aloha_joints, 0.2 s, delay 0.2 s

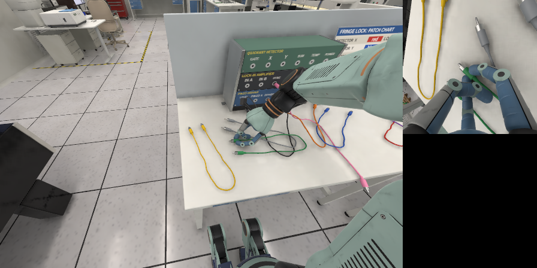R joints 19 -2 110 36 73 56, 397 12 871, 1 52 -85, 0 -85 -52, 18, tips 0 29 108, 11 0 143, -11 0 144. Torso joints 36. Base. Head -9 49. Camera 96 198 1276, 65 -10 -75, -15 -99 0
[0.328, -0.027, 1.917, 0.628, 1.274, 0.981, 0.13, 0.000, 0.029, 0.108, 0.011, 0.000, 0.143, -0.011, 0.000, 0.144, 0.036, 0.000, 0.000, 0.000, -0.150, 0.851]

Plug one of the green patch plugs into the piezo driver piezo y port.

[0.329, -0.025, 1.918, 0.630, 1.274, 0.978, 0.03, 0.000, 0.029, 0.109, -0.002, -0.003, 0.136, 0.003, -0.004, 0.135, 0.036, 0.000, 0.000, 0.000, -0.153, 0.851]
